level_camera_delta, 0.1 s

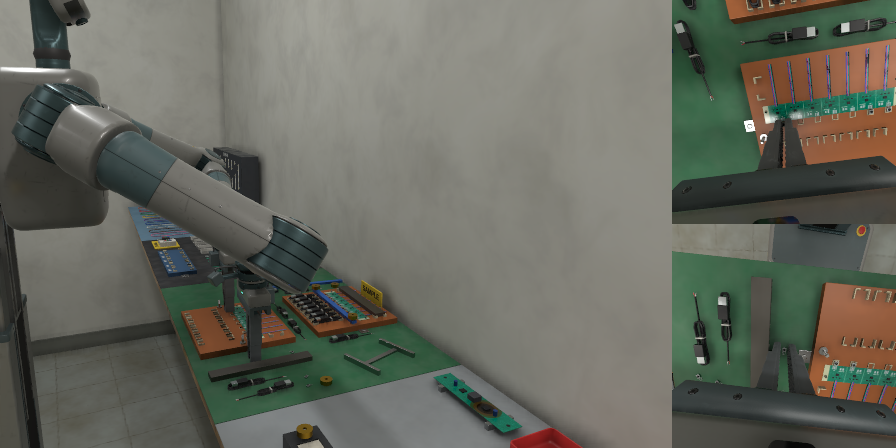R -178 550 1082, 0 100 0, -38 0 93, 13. L -284 534 1328, 1 100 0, 42 0 -91, 5. Base. Camera 565, 0 22 98, 100 -1 0

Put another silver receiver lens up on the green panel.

R500501500500500499487 L499502500500500500510 B500500500
